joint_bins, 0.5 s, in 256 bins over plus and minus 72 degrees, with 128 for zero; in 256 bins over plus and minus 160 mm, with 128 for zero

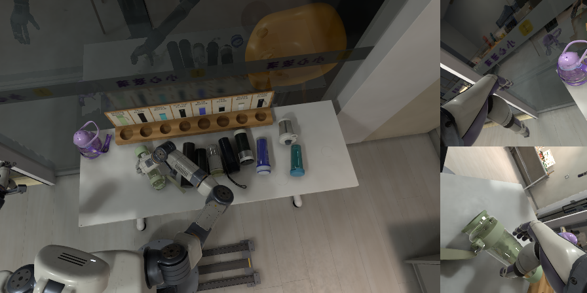R joints 46 34 -57 87 87 -68 -82, 526 -87 799, 24 11 -97, -40 92 0, 80, tips 15 -1 124, 21 94 126, 4 94 126, -12 95 122, -28 96 107. L joints 65 91 -59 132 50 -70 62, 480 400 1050, 20 10 -97, -95 -24 -22, 96, tips 15 12 123, 21 -106 124, 4 -106 125, -13 -107 122, -28 -104 102. Torso joints 688. Base. Camera 70 -374 2177, 35 -5 -93, -14 -99 0

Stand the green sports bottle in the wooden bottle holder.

127 126 128 124 128 129 125 213 128 128 128 128 128 128 128 128 128 128 128 128 128 128 128 128 128 128 128 128 128 128 255 128 128 128 128 128 128 128 128 128 128 128 128 128 128 128 128 128 128 128
